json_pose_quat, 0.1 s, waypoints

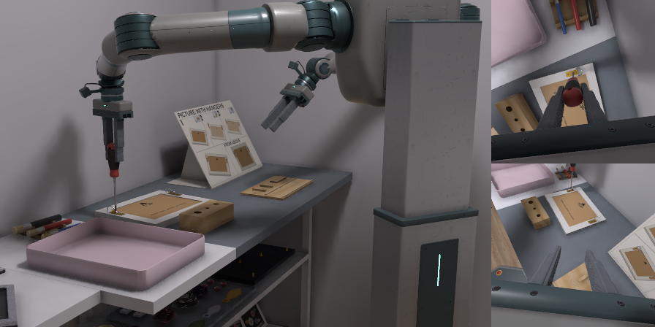R 517 135 244, -1 71 -71, 100 0 -1, 50. L 469 660 193, 0 0 -100, 91 42 0, 33. Base. Camera -1403 1070 580, 89 -40 -21, -40 -91 0
{"right": {"position": [0.517, 0.135, 0.244], "rotation": [0.272, -0.654, -0.653, -0.268], "gripper": 0.050}, "left": {"position": [0.469, 0.660, 0.193], "rotation": [0.001, -0.537, -0.844, 0.001], "gripper": 0.033}, "base": [0.000, 0.000, 0.000]}

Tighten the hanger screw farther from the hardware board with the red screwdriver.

{"right": {"position": [0.518, 0.135, 0.244], "rotation": [0.271, -0.652, -0.656, -0.267]}, "left": {"position": [0.470, 0.662, 0.193], "rotation": [-0.001, -0.039, -0.999, -0.001], "gripper": 0.000}, "base": [0.000, 0.000, -0.001]}
